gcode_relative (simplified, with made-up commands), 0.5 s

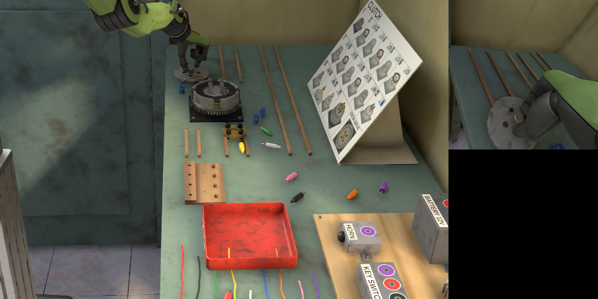R 556 -443 37, 10 4 -99, 71 -70 4, 14, tips 14 26 125, 15 65 125, 7 44 66, -11 42 58. Base. Camera -1152 -597 814, 85 3 -53, 5 -100 3

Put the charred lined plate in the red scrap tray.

G91 G1 X0.2 Y-0.3 Z7.8 A-0.6 B0.2 C-0.1 S13.1
M100 (index) 0.1 1.1 0.0
M100 (middle) -0.9 0.3 4.8
M100 (ring) 0.8 -1.4 5.7
